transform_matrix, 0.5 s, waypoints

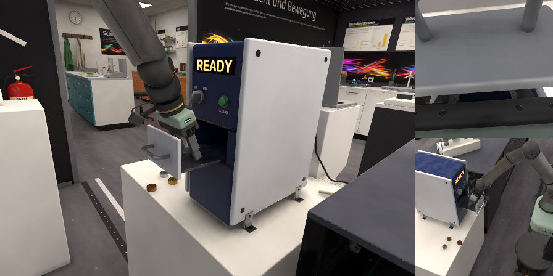R 596 205 229, 39 0 -92, -1 100 0, 64. Camera 270 -270 447, 60 74 -30, 78 -62 4
matrix: -0.920 -0.007 0.392 0.596 -0.005 1.000 0.004 0.205 -0.392 0.002 -0.920 0.229; gripper: 0.064

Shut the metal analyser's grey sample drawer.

matrix: -0.920 -0.007 0.392 0.586 -0.005 1.000 0.005 0.205 -0.392 0.002 -0.920 0.270
